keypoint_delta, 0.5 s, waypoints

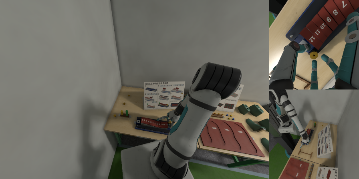R 322 785 391, -15 99 0, 35 5 94, 45, tips 0 -30 146, 111 -36 129, 19 24 146, -17 26 147, -111 -36 129. Base. Camera 1634, 0 69 72, 100 0 0

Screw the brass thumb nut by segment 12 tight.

R500483500499500496502501505t500497502i500500499m500500500r500500500l500500500 B500500500
